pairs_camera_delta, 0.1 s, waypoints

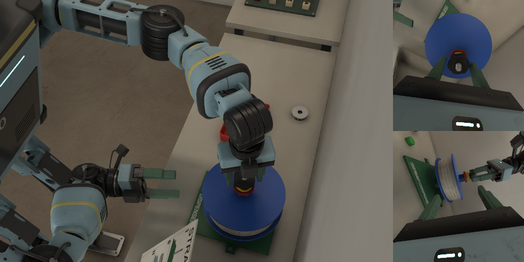R -57 129 1022, 100 3 -7, -5 -57 -82, 88. L 107 105 951, 6 58 81, 99 -15 4, 57. Base. Camera 1020, -5 -59 -81

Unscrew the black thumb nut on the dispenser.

R: position x=+0 y=+0 z=+0 | L: position x=+0 y=+0 z=+0 rotation rx=+0.5 ry=+5.9 rz=+8.1 | base forward=+0 left=+0 turn_left=+0.0
